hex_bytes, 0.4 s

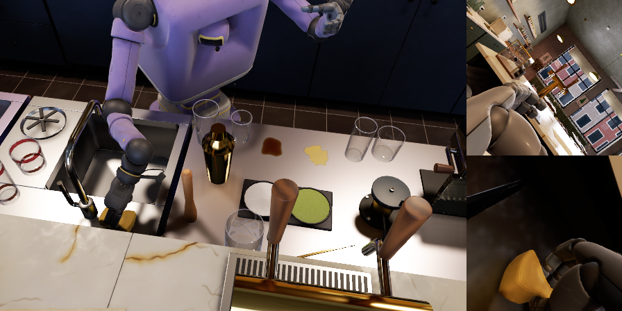R -296 987 590, -33 94 -3, -29 -13 -95, 20, tips 17 26 104, 26 62 105, 7 62 105. L 245 616 1002, -87 -11 -47, -48 -1 88, 83, tips 17 11 104, 26 -92 107, 7 -92 107. Camera 1212, 2 77 64, 100 -3 0

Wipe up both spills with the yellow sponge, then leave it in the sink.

800800800800800800D987EA76883080085C82A80081480F800800800800800800000800800800800800800800800800
